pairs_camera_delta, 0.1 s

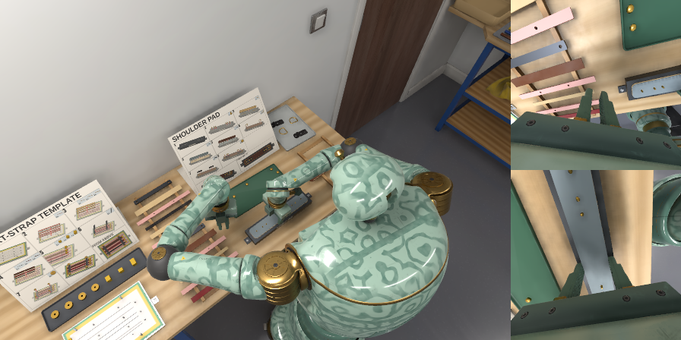R 79 180 1368, 2 55 83, 61 65 -45, 45. L -115 202 1282, 5 69 72, 99 -13 6, 14. Base. Camera 1277, -3 -55 -84

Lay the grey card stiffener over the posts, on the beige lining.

R: position x=+1 y=+1 z=+1 rotation rx=+0.0 ry=+0.1 rz=+0.0 grip=+16 | L: position x=+0 y=+0 z=+0 | base forward=+0 left=+0 turn_left=+0.0
